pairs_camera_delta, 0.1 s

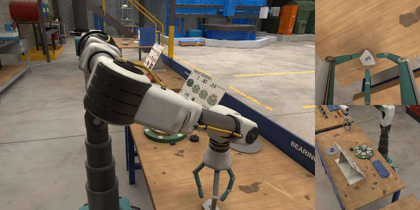R 179 314 763, -1 93 37, 75 25 -61, 63, tips 0 -38 200, 33 19 199, -33 19 200. Base. Camera 1434, 1 -93 -37

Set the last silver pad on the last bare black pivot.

position x=+0 y=+22 z=+9 rotation rx=+0.0 ry=-0.5 rz=-0.1 grip=-3 thumb thumb_x=+0 thumb_y=+3 thumb_z=+0 index index_x=-2 index_y=-1 index_z=+0 middle middle_x=+3 middle_y=-2 middle_z=+0 | base forward=+0 left=+0 turn_left=+0.0
